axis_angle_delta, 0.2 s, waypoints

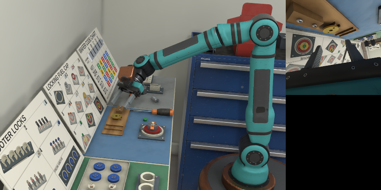R 715 -66 874, 57 58 -59, -71 70 0, 61. Camera 905 1481 1627, -17 -90 -41, -99 16 5

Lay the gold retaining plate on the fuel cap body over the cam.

position: 0.2 0.2 -0.6
